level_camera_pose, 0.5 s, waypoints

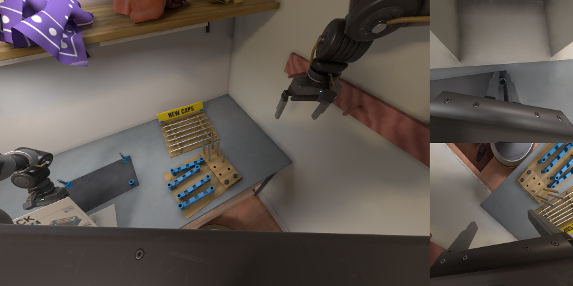R 264 337 345, 0 100 0, -100 0 2, 110. L -690 716 116, 10 86 -49, -98 0 -20, 11. Base. Head 1 54. Camera 777, 0 82 57, 100 0 0
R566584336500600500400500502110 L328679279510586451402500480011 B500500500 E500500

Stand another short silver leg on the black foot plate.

L328680279510586450402500480000
